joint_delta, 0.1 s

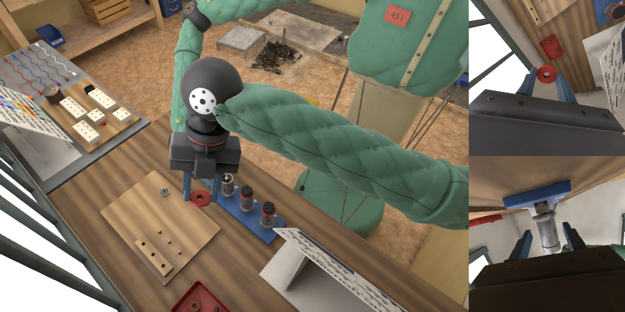R joints 43 63 -75 95 -20 49 -113, 672 -288 72, 7 97 -23, -100 7 0, 61. L joints 81 11 -68 85 -120 103 108, 873 -131 431, 32 1 -95, -64 74 -21, 39. Torso joints 821. Base. Camera 1029 101 888, -45 -41 -79, -62 78 -5

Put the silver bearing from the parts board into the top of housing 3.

R525520490494438507505485 L500500500500500500500462 B500500500
